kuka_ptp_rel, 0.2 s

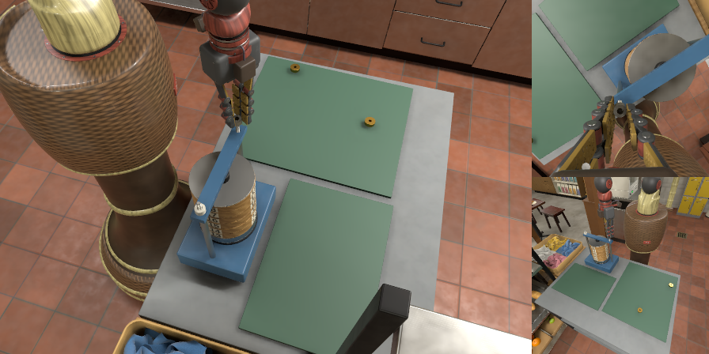R joints 43 -4 36 110 0 38 15, 346 -293 317, 0 0 -100, -84 -54 0, 17. Torso joints 423. Base. Camera 329 -854 959, 7 54 -84, 99 -14 0

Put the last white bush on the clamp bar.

PTP_REL {A1 0.03, A2 0.60, A3 0.60, A4 -0.04, A5 0.00, A6 -1.15, A7 -0.03}
GRIP(0.2)
